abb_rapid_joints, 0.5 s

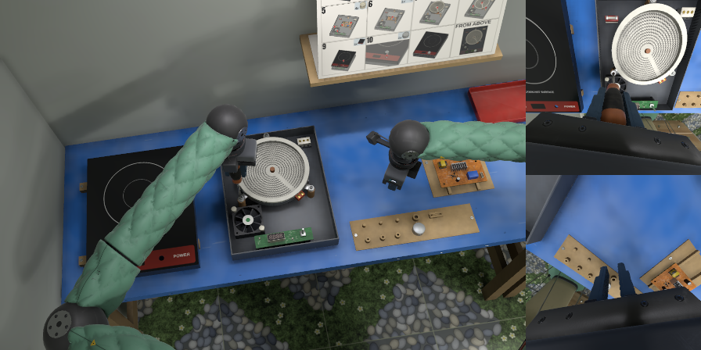R joints 65 43 -81 116 -111 90 23, 656 -119 117, 0 0 -100, 75 -66 0, 17. L joints 65 50 -68 107 75 -96 32, 755 266 207, 0 0 -100, -35 -94 0, 29. Torso joints 767. Base. Camera 105 317 1415, 46 -8 -89, -26 -96 -5
T_ROB_R: MoveAbsJ [64.8,42.7,-81.0,115.8,-110.6,90.4,23.2], vmax, fine, tool0;
T_ROB_R: g_MoveTo 17.5;
T_ROB_L: MoveAbsJ [65.2,50.5,-68.0,106.9,75.3,-96.3,32.1], vmax, fine, tool0;
T_ROB_L: g_MoveTo 28.8;
Set_torso [766.7];
Set_base [0.0,0.0,0.0];

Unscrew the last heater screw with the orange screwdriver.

T_ROB_R: MoveAbsJ [64.7,42.7,-81.1,115.7,-110.7,90.3,23.2], vmax, fine, tool0;
T_ROB_L: MoveAbsJ [68.4,51.1,-72.3,106.8,77.0,-94.1,-31.4], vmax, fine, tool0;
T_ROB_L: g_MoveTo 0.0;
Set_torso [767.6];
